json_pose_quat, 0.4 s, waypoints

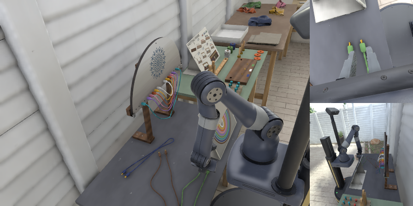R 270 100 65, 2 -50 -87, -100 -4 -1, 23. Base. Camera 28 868 1040, 45 -69 -57, -87 -48 -10
{"arm": {"position": [0.270, 0.100, 0.065], "rotation": [0.177, 0.696, -0.670, 0.188], "gripper": 0.023}, "base": [0.000, 0.000, 0.000]}

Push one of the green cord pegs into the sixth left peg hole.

{"arm": {"position": [0.270, 0.086, 0.016], "rotation": [0.184, 0.684, -0.682, 0.184]}}
